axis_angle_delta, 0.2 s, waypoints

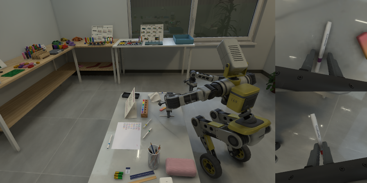R 500 -50 53, 0 0 -100, 100 2 0, 10. L 298 380 13, 0 0 -100, 86 -52 0, 33. Base. Camera -654 1092 919, 80 -35 -49, -42 -91 -4

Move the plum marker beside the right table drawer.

right position: 0.0 0.0 0.0; gripper: 0.0
left position: 0.0 0.0 0.0; rotation: 0.08 -0.04 -1.00 0.5; gripper: 0.0
base: 0.0 0.0 0.0
